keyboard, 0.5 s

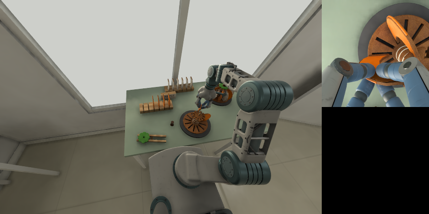R 286 601 466, -4 99 -10, -91 -7 -40, 9, tips 0 -14 157, 15 0 157, 0 14 157, -15 0 157. Base. Camera 725, 0 80 60, 100 0 0

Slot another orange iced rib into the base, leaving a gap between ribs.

> a4 f11 s7 k1 j1 x9
